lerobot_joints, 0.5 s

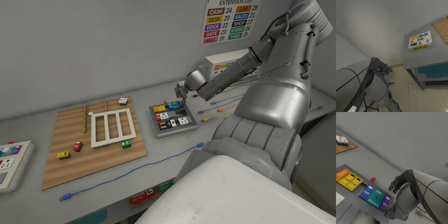R joints -19 107 -31 118 16 -36 115, 430 -620 89, 1 -2 -100, 80 -60 2, 49, tips 13 17 134, 26 82 136, 7 82 135, -11 47 61. L joints 35 137 -59 133 103 -19 18, 405 562 310, 0 0 -100, -100 0 0, 104, tips 9 10 133, 25 -112 135, 6 -113 135, -11 -113 131. Torso joints 782. Base. Head -53 46. Camera 101 -64 642, 42 -55 -72, -79 -61 0
{"right_j1.pos": -19.4, "right_j2.pos": 106.9, "right_j3.pos": -31.5, "right_j4.pos": 118.0, "right_j5.pos": 15.5, "right_j6.pos": -36.4, "right_j7.pos": 115.4, "right_grip.pos": 47, "right_thumb_x.pos": 13.0, "right_thumb_y.pos": 16.9, "right_thumb_z.pos": 134.1, "right_index_x.pos": 25.8, "right_index_y.pos": 81.6, "right_index_z.pos": 135.6, "right_middle_x.pos": 7.3, "right_middle_y.pos": 81.6, "right_middle_z.pos": 135.4, "right_ring_x.pos": -10.6, "right_ring_y.pos": 46.6, "right_ring_z.pos": 60.7, "left_j1.pos": 35.3, "left_j2.pos": 137.5, "left_j3.pos": -59.3, "left_j4.pos": 132.7, "left_j5.pos": 102.7, "left_j6.pos": -19.4, "left_j7.pos": 18.4, "left_grip.pos": 100, "left_thumb_x.pos": 8.8, "left_thumb_y.pos": 9.9, "left_thumb_z.pos": 133.1, "left_index_x.pos": 24.9, "left_index_y.pos": -112.5, "left_index_z.pos": 134.8, "left_middle_x.pos": 6.5, "left_middle_y.pos": -112.6, "left_middle_z.pos": 135.3, "left_ring_x.pos": -11.4, "left_ring_y.pos": -113.2, "left_ring_z.pos": 131.3, "t1.pos": 782.3, "forward.pos": 0.0, "left.pos": 0.0, "turn_left.pos": 0.0, "pan.pos": -52.5, "tilt.pos": 45.9}

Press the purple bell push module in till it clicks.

{"right_j1.pos": -10.5, "right_j2.pos": 98.8, "right_j3.pos": -32.5, "right_j4.pos": 112.0, "right_j5.pos": 22.2, "right_j6.pos": -38.9, "right_j7.pos": 102.3, "right_grip.pos": 73, "right_thumb_x.pos": 11.1, "right_thumb_y.pos": 4.7, "right_thumb_z.pos": 134.1, "right_index_x.pos": 25.8, "right_index_y.pos": 96.7, "right_index_z.pos": 135.6, "right_middle_x.pos": 6.3, "right_middle_y.pos": 96.6, "right_middle_z.pos": 135.5, "right_ring_x.pos": -10.6, "right_ring_y.pos": 44.2, "right_ring_z.pos": 70.2, "left_j1.pos": 35.4, "left_j2.pos": 137.5, "left_j3.pos": -59.4, "left_j4.pos": 132.6, "left_j5.pos": 102.9, "left_j6.pos": -19.4, "left_j7.pos": 18.2, "left_grip.pos": 100, "left_thumb_x.pos": 8.8, "left_thumb_y.pos": 9.9, "left_thumb_z.pos": 133.1, "left_index_x.pos": 24.9, "left_index_y.pos": -112.5, "left_index_z.pos": 134.8, "left_middle_x.pos": 6.5, "left_middle_y.pos": -112.6, "left_middle_z.pos": 135.3, "left_ring_x.pos": -11.4, "left_ring_y.pos": -113.2, "left_ring_z.pos": 131.3, "t1.pos": 782.2, "forward.pos": -0.1, "left.pos": 0.1, "turn_left.pos": 0.0, "pan.pos": -52.4, "tilt.pos": 45.9}
